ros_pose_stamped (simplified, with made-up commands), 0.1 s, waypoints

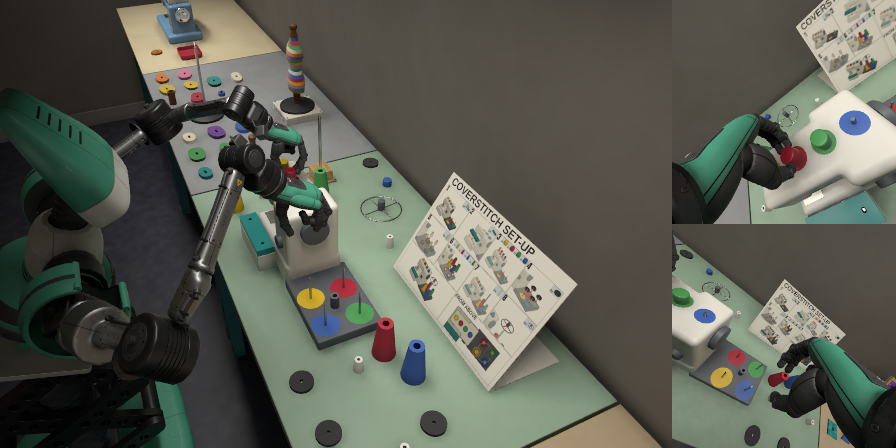R 559 -259 325, 1 0 -100, 100 0 1, 37, tips 15 21 124, 24 73 126, 7 73 125, -10 41 65, -21 39 60. L 638 46 255, -1 0 -100, -100 0 1, 21, tips 14 -28 124, 23 -65 125, 6 -63 125, -10 -43 56, -22 -42 51. Base. Camera 288 -1046 1008, 31 71 -63, 92 -40 0
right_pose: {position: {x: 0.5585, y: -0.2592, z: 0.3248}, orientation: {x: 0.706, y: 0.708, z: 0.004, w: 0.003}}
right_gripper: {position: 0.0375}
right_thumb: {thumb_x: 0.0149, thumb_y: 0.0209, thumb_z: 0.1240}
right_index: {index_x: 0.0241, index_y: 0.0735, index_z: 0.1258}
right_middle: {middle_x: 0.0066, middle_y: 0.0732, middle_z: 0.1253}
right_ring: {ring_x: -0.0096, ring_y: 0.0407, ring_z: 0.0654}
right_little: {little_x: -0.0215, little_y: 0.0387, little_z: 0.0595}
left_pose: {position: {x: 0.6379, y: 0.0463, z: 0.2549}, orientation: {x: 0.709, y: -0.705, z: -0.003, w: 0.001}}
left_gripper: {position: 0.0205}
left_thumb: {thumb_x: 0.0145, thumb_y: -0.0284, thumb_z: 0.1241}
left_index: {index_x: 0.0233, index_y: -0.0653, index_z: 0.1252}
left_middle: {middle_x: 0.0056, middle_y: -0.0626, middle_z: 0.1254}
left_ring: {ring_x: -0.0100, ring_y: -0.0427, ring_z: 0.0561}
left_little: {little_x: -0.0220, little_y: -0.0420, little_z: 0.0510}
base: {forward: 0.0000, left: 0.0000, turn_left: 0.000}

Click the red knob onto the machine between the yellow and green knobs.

right_pose: {position: {x: 0.5589, y: -0.2584, z: 0.3249}, orientation: {x: 0.706, y: 0.708, z: 0.004, w: 0.003}}
right_thumb: {thumb_x: 0.0150, thumb_y: 0.0208, thumb_z: 0.1240}
right_index: {index_x: 0.0241, index_y: 0.0736, index_z: 0.1258}
right_middle: {middle_x: 0.0066, middle_y: 0.0733, middle_z: 0.1252}
right_ring: {ring_x: -0.0096, ring_y: 0.0407, ring_z: 0.0651}
right_little: {little_x: -0.0212, little_y: 0.0391, little_z: 0.0592}
left_pose: {position: {x: 0.6383, y: 0.0462, z: 0.2504}, orientation: {x: 0.708, y: -0.706, z: -0.006, w: -0.001}}
left_gripper: {position: 0.0069}
left_thumb: {thumb_x: 0.0154, thumb_y: -0.0453, thumb_z: 0.1191}
left_index: {index_x: 0.0226, index_y: -0.0568, index_z: 0.1233}
left_middle: {middle_x: 0.0054, middle_y: -0.0537, middle_z: 0.1216}
left_ring: {ring_x: -0.0101, ring_y: -0.0430, ring_z: 0.0561}
left_little: {little_x: -0.0217, little_y: -0.0420, little_z: 0.0509}
base: {forward: 0.0004, left: -0.0001, turn_left: 0.000}
